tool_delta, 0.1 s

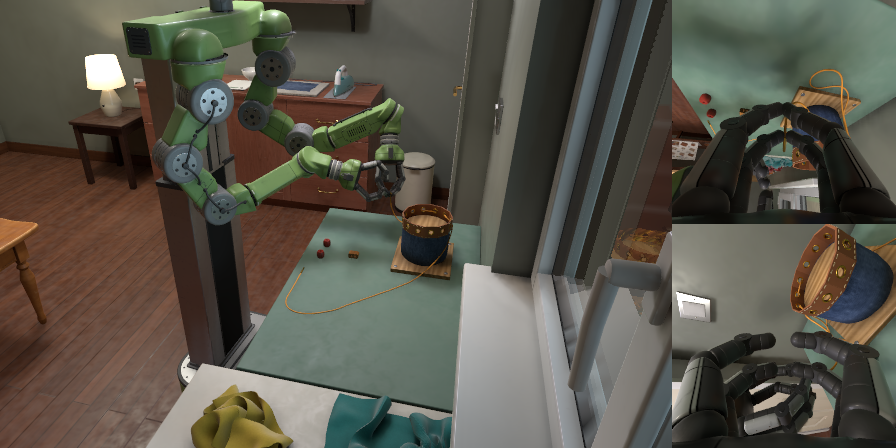R 156 643 1383, 96 25 -12, -27 92 -29, 14, tips 18 -15 130, 18 15 131, -18 15 130, -18 -15 131. L 170 699 1450, 0 86 -50, 100 0 -1, 0, tips 19 3 147, 18 -7 148, -18 -6 147, -18 9 147. Base. Camera 1638, 0 49 87, 100 0 0

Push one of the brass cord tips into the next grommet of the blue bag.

R500500500500500500506t500496505i500505504m500504505r500495505 L500500500t500489494i500516492m500516492r500487494 B500500500
